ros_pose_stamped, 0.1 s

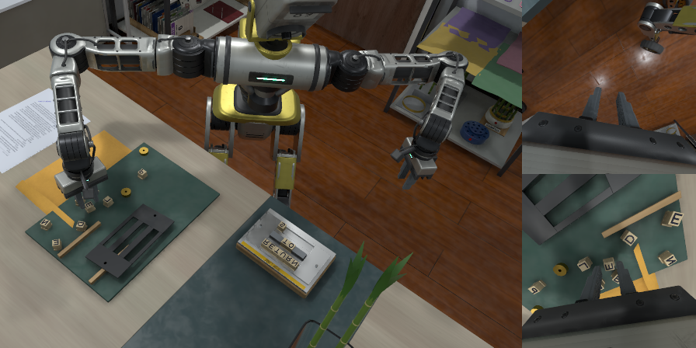R 358 -455 53, 0 0 -100, 63 -78 0, 27. L 280 399 120, 0 0 -100, -99 -14 0, 28. Base. Camera 1073 -147 1075, -63 11 -77, 2 99 13
right_pose: {position: {x: 0.3582, y: -0.4554, z: 0.0533}, orientation: {x: 0.942, y: 0.335, z: 0.000, w: 0.002}}
right_gripper: {position: 0.0272}
left_pose: {position: {x: 0.2803, y: 0.3995, z: 0.1200}, orientation: {x: 0.756, y: -0.654, z: 0.000, w: 0.002}}
left_gripper: {position: 0.0282}
base: {forward: 0.0000, left: 0.0000, turn_left: 0.000}

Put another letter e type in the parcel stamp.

right_pose: {position: {x: 0.3581, y: -0.4549, z: 0.0443}, orientation: {x: 0.942, y: 0.335, z: 0.000, w: 0.002}}
